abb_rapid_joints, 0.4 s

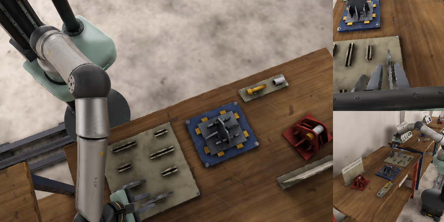R joints 5 55 -43 83 -100 -87 -132, 631 -174 109, 34 63 -70, 88 -47 0, 24. Torso joints 530. Camera 693 -165 1045, -21 27 -94, 77 63 0
MoveAbsJ [5.3,55.1,-43.1,82.7,-100.3,-86.8,-131.9], vmax, fine, tool0;
g_MoveTo 23.7;
Set_torso [529.9];

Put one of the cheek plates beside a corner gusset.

MoveAbsJ [3.9,57.2,-41.4,82.6,-98.4,-83.8,-132.1], vmax, fine, tool0;
g_MoveTo 19.9;
